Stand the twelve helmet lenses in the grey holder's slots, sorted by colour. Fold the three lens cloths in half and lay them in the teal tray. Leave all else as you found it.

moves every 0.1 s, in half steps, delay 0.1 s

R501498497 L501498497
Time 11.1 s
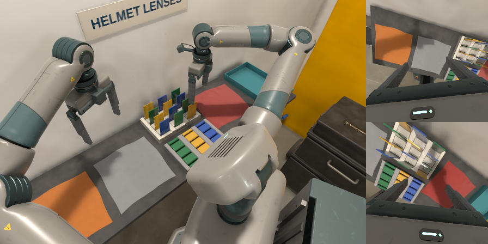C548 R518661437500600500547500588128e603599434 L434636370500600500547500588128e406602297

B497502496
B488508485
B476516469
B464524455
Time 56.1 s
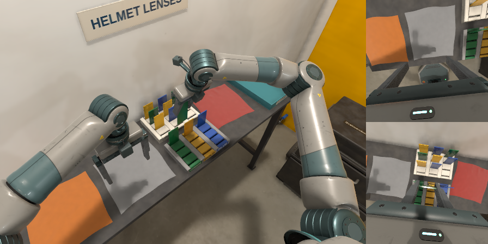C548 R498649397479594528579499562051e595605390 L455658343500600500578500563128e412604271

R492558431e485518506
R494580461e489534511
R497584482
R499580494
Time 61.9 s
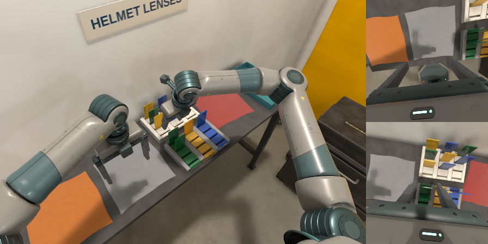C548 R486665402479594526578500562065e583613392 L455658343500600500578500563128e412604271

R447500568
R448506566
R450516561
R462534544
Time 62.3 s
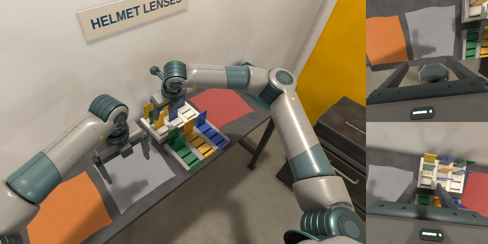C548 R477666413479594526578500562065e575614392 L455658343500600500578500563128e412604271

R479554526
R492562512
R499560503
R500552500
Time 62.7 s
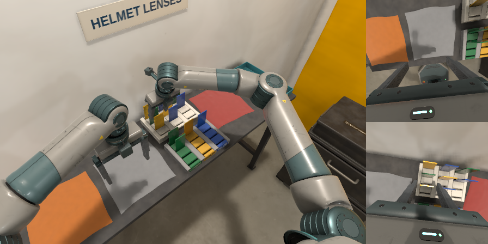C548 R473674418479594526578500562065e572620392 L455658343500600500578500563128e412604271

R501544497
R501536497
R499526498
hold
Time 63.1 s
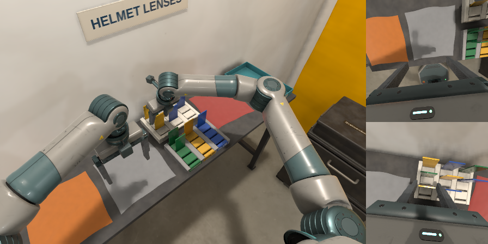C548 R473682418479594527578500562065e573623393 L455658343500600500578500563128e412604271

R501506497
hold
hold
R501498497500500500496
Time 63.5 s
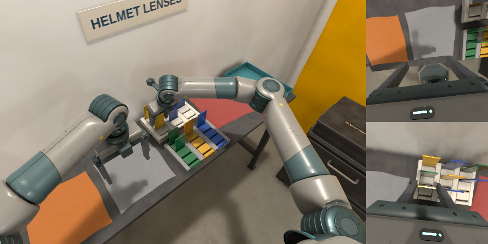C548 R474684418479594527578500562065e573624393 L455658343500600500578500563128e412604271

hold
R499498498500500500496
hold
R498496496502500499496
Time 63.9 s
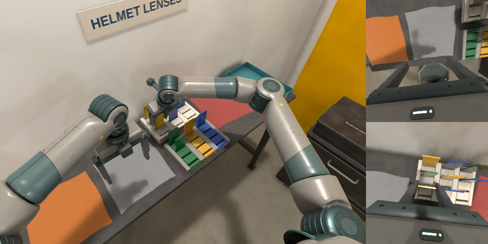C548 R473684418479594527578500562057e573624393 L455658343500600500578500563128e412604271

hold
R501496497500500500496
R501498497500500500500
R502498499500500500496
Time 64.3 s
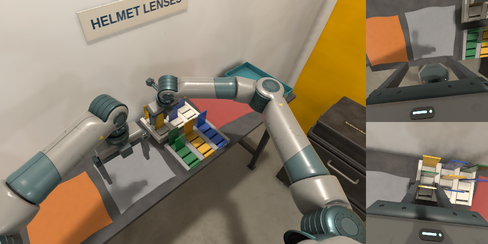C548 R473683418479594527578500562051e573624393 L455658343500600500578500563128e412604271

R501498497
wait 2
R501490497
R501480497
R501464497
